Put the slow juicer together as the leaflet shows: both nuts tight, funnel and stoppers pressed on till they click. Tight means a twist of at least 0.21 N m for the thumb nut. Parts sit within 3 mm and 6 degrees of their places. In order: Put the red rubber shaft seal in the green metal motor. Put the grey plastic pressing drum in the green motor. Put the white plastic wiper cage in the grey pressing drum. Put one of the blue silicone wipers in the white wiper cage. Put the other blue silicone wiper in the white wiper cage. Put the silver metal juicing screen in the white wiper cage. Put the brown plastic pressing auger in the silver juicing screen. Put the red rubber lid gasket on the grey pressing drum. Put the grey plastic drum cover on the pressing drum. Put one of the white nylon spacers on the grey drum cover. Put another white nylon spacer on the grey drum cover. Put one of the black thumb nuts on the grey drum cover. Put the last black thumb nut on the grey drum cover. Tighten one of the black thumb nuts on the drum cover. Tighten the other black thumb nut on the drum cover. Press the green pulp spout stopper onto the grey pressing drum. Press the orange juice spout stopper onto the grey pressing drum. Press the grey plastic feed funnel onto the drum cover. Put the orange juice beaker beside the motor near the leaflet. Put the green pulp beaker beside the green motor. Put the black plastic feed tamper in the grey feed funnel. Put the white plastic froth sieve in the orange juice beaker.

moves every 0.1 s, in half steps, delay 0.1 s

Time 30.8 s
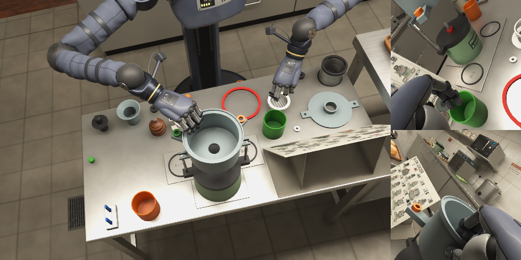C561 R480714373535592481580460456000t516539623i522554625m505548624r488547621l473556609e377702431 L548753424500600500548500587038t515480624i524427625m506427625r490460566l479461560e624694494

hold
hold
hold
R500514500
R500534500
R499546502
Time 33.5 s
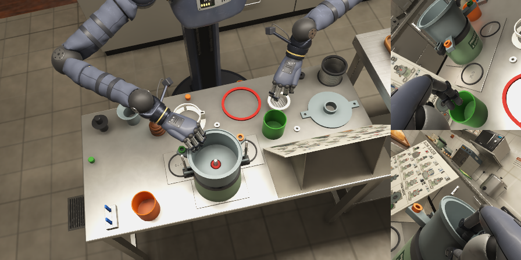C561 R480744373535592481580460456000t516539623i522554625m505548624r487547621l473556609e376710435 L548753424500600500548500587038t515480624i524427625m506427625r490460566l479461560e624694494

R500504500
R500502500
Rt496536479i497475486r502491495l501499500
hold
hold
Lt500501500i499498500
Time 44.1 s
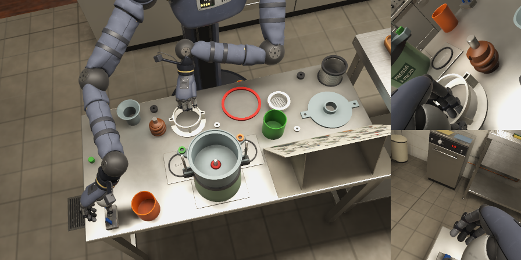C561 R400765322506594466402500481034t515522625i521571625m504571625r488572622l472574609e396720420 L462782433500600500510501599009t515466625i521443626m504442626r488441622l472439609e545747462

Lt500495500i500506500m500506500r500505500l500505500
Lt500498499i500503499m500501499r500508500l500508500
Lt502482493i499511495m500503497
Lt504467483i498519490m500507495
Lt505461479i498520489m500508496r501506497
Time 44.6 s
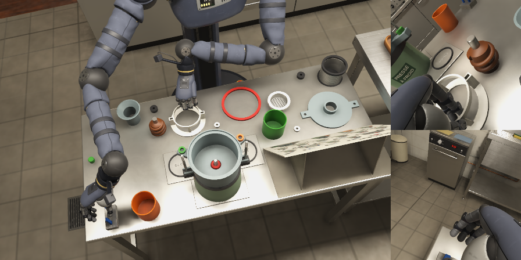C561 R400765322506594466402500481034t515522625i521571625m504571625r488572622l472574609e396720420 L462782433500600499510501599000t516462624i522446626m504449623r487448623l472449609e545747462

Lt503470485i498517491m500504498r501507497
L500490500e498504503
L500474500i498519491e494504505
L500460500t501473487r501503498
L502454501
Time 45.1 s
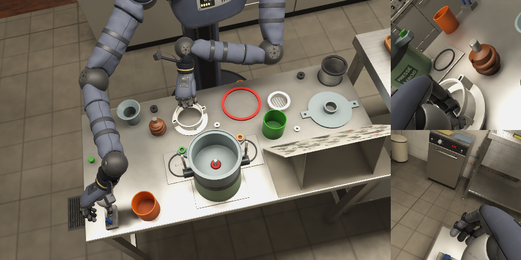C561 R400765322506594466402500481034t515522625i521571625m504571625r488572622l472574609e396720420 L462779433500600500510500599000t519460623i521445626m504450623r487451622l472449609e545748463

L510442500
L521424499t497473487i495519491r501507496e505474474
L536412495t497469484i494521490m501505497r501508496e523448454
L553410493t498466481i495523488m501506497r501508496e547424440
L567414489t499464478i498527486m501508496e562410439
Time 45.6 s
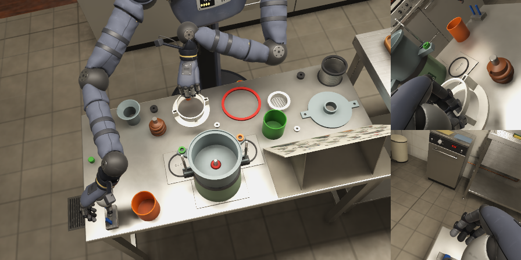C561 R400765322506594466402500481034t515522625i521571625m504571625r488572622l472574609e396720420 L468759433500600499510501599000t519459623i522445626m504450623r487450622l472449609e546741456

L573418484r502507497e572402450
L573420478e579394460
L572420472t498466480i499528485e581386471
L571422467e585384485
L569422460e584380499
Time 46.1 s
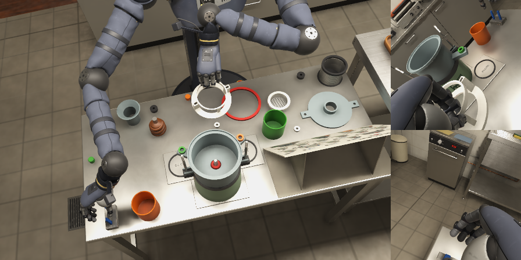C561 R400765322506594466402500481034t515522625i521571625m504571625r488572622l472574609e396720420 L488737427500600499510501599000t519458622i520444626m505450623r488452621l472449609e566714444

L562424452t496466480e575378511
Re497496500 L554424443e558396517
L543424432e535430517
L532428423
L519436416t495467480m500508495
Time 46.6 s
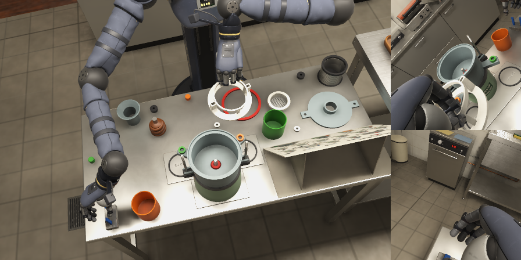C561 R400765322506594466402500481034t515522625i521571625m504571625r488572622l472574609e396719420 L502717411500600500510500599000t519458622i520445626m505450623r488452621l472449609e583686446

L504444410
L485454405
L472466402t494467481
L461484404
L453504410e423486475
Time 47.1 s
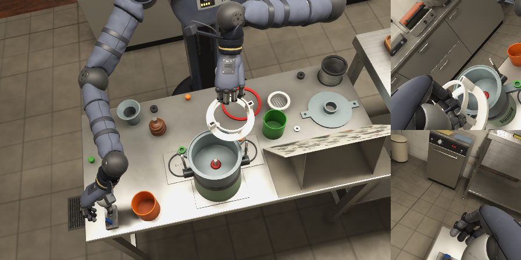C561 R400765322506594466402500481034t515522625i521571625m504571625r488572622l472574609e396719420 L500704385500600501510499599000t519458622i520445626m506450623r488452621l472449609e575679443

L454528426t493467480i499528484e438484485
L462550448496498499500e458488492
L476558472e475490496
L490554490e494492501
L500538497e502494501
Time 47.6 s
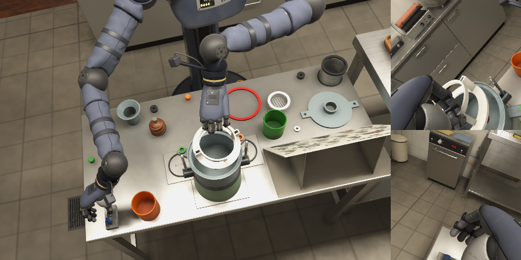C561 R400765322506594466402500481034t515522625i521571625m504571625r488572622l472574609e396719420 L490714370500600500510500600000t519458622i520445626m506450623r488451621l472449609e560675439

L502518501
hold
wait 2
Rt500499500i499502501m500499500
Rt500492501i498510502m500492496r500495498l500499500 L500500500
Rt500480501i496522501m501476477r501481486l503486496
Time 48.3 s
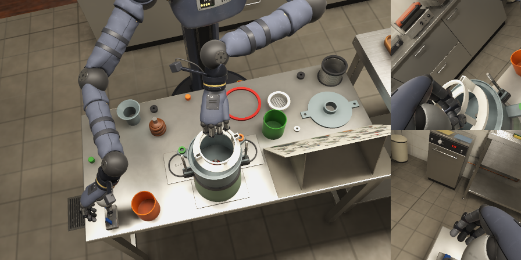C561 R400765322506594466402500481034t515522625i521572626m504571625r488572622l472574609e396719420 L490718370500600499510501600000t519458622i520445626m506450623r488451621l472449609e561675439

Rt500471499i495529498m501475462r502470467l506469480
Rt501473497i496524496m502484461r502474453l506468462
Rm501496476r501487463l502481459
Rt500492498m501498489r501498480
Rm501499493l500501489
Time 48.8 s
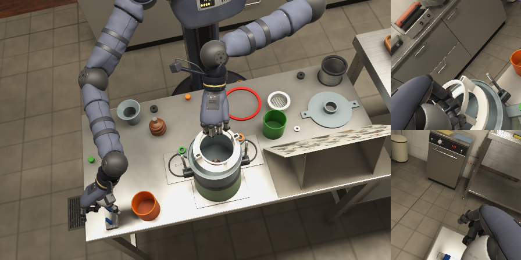C561 R400765322506594466402500481069t515490624i516604624m506545581r490539575l478538573e396719420 L490718370500600499510501600000t519458622i520445626m506450623r488451621l472449609e560675439

Rm500499495r500501496l501500495 Lt492467481i498528485r501506496
hold
hold
Rr500500499l500500499
Rt500510502i499490502 L500500503500502500500
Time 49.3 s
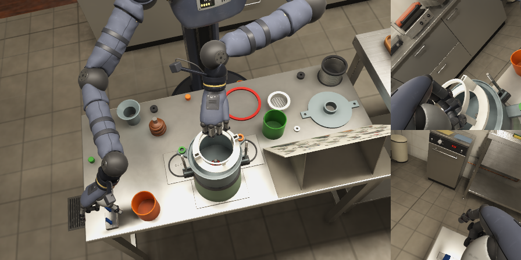C561 R400765322506594466402500481072t515487623i516606623m506543574r490540567l479539560e396719420 L490718370500600499510501600000t519459623i521445626m506450623r489451621l472449609e560675439

Rt500517502i499482502 L498500506494512501500t493466480i497527486r500506497
Rt500516501i499483501 L497504508488522499500
Rt500511500i500488500 L499510507490522497500
Rt500510500i500489500 L499514504493514499500
Rt500514500i500487500 L499510502497508500500r502507496
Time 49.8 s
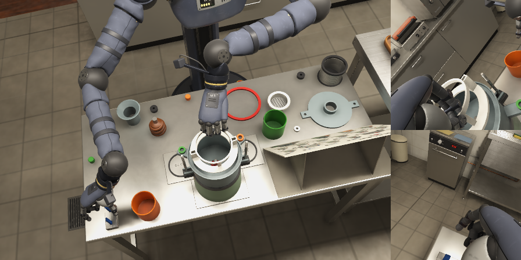C561 R400765322506594466402500481045t515505624i515587625m506543574r490540566l478539560e396719420 L489719371501600493522506597000t519459623i521445626m506450623r487450621l472449609e564677440

Rt500513500i500488500 L500504500
Rt500510500i500488500
Rt500509500i500490500 Lr500506497
Rt500509500i500494500
Rt501502499i501495499
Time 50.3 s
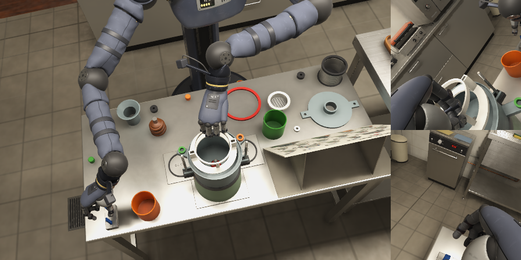C561 R400765322506594466402500481020t515521625i515569626m506543574r490540566l478539560e396719420 L489721371500600492526508596000t519459623i521445626m506450623r489451621l472449609e565678440

Rt502517495i503480494m500500498r500501498l500500498
Rt500504499i500495499m500501500r500501500l500500499 L500500500500498500500r502507496
Rt501516496i502487496m500500498r500500498l501500498 L500502503502494501500
Rt499494502i498511503m500500501r500500501l501500501 L502502501503494502500
Rm500500501 L501502498503494502500r501506497
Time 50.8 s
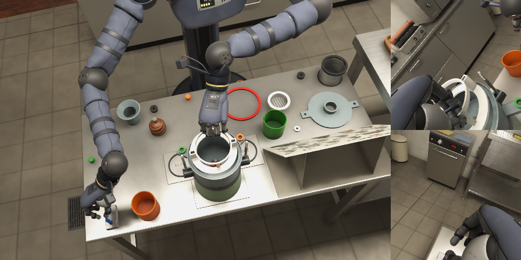C561 R400765322506594466402500481001t516534622i516556623m506544573r490541565l478539559e396719420 L489721371500600493523507597000t519459623i521445626m506450623r488451621l472449609e565678440

Rt499491503l500500501 L502504497503494502500
L501506498
L500508500
L500508500
L500510500
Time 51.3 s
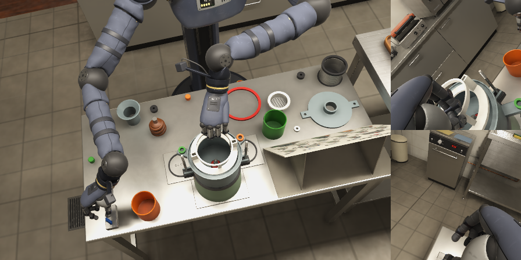C561 R400765322506594466402500481012t515528625i515565625m506544574r490540566l479539559e396719420 L489723371499600495520505598000t519459623i521445626m506450623r489450621l472449609e565679439

L501510498
L500508497
L500508497
L501508498
L500508500
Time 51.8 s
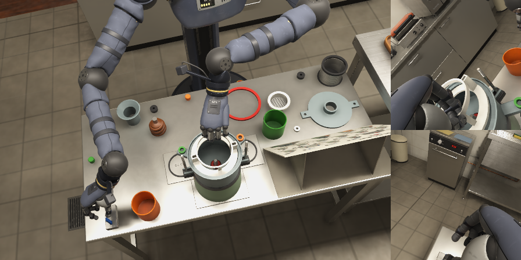C561 R400765322506594466402500481012t515528625i515565625m506544574r490540566l479539559e396719420 L489725370499600495520505598000t519459623i521445626m506450623r489450621l472449609e564680439

L500508500
L500508500
L502508501
L502510501e498496499
L500508500e500498500
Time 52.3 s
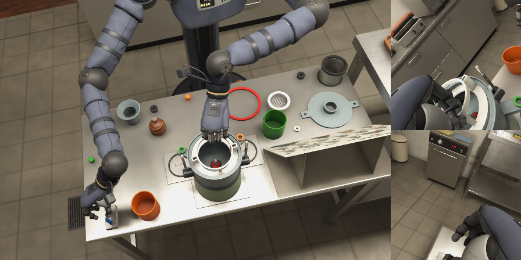C561 R400765322506594466402500481012t515528625i515565625m506544574r490540566l479539559e396719420 L490728370499600495520505598000t519459623i521445626m506450623r489450621l472449609e564682439

Le500502500
hold
hold
hold
L500514503
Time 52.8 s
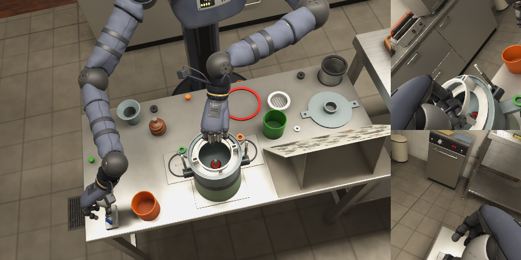C561 R400765322506594466402500481012t515528625i515565625m506544574r490540566l479539559e396719420 L490729370499600495520505598000t519459623i521445626m506450623r489450621l472449609e564682439

L500530503500498500500
L500540503
L500540500
L500538500
L500532500503500500500
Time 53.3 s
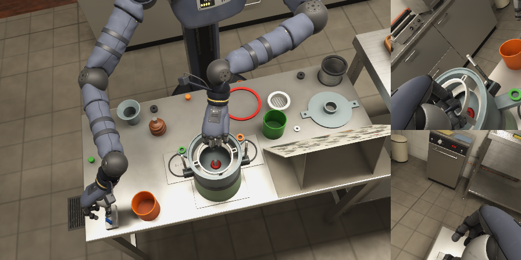C561 R400765322506594466402500481012t515528625i515565625m506544574r490540566l479539559e396719420 L489738370499600495519505598000t519459623i521445626m506450623r489450621l472449609e564686439

L500526500512500501500
L500518500519500505500
L501512498524500506500
L501508498526500505500
L500504500518500504500
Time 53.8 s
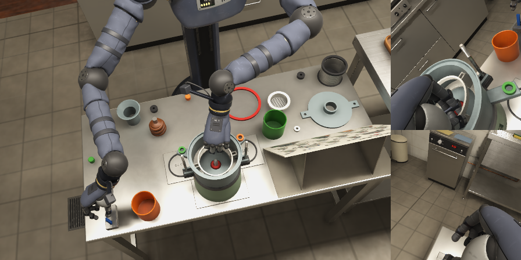C561 R400765322506594466402500481012t515528625i515565625m506544574r490540566l479539559e396719420 L490744370496599511519490598000t519459623i521446626m506451623r489451621l472449609e562690438

L500500500t493464478r500504498
hold
hold
Lt501500500i500491501m501488503r501489502l500492500
Li499491501m501489502r502491500
Li498491500m502490500r503491499l500492500
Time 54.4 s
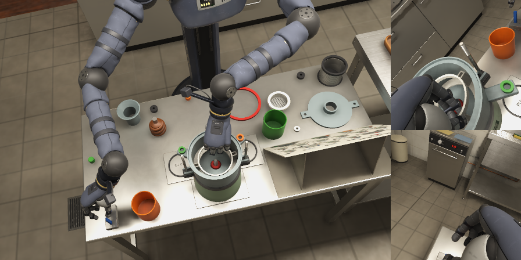C561 R400765322506594466402500481012t515528625i515565625m506544574r490540566l479539559e396719420 L489744371495599516519486597003t519460623i521440626m506443624r489444622l472444609e560691438

Lt499500500i498491500m502488501r501489501l501490500
Li500493500m501491502r499492502l501489500
Li501497500m500495502r498495502
Li502501500r498500501l500495500
hold
